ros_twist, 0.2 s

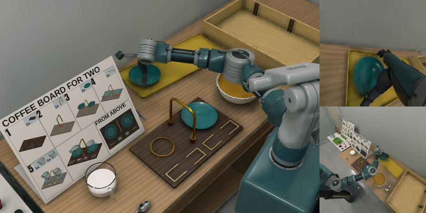R 723 -319 25, 0 1 -100, 63 -77 -1, 96, tips 16 -36 106, 21 130 107, 4 130 108, -12 131 104, -30 124 85. Base. Camera -22 625 1090, 40 -56 -72, -82 -57 -1

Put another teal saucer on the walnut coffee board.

twist: {linear: {x: -0.004, y: -0.001, z: -0.050}, angular: {x: 0.00, y: 0.00, z: 0.00}}
gripper: {position: 0.096}
thumb: {thumb_x: 0.000, thumb_y: 0.000, thumb_z: 0.000}
index: {index_x: 0.000, index_y: 0.000, index_z: 0.000}
middle: {middle_x: 0.000, middle_y: 0.000, middle_z: 0.000}
ring: {ring_x: 0.000, ring_y: 0.000, ring_z: 0.000}
little: {little_x: 0.000, little_y: 0.000, little_z: 0.000}
cmd_vel: {linear: {x: 0.000, y: 0.000}, angular: {z: 0.00}}
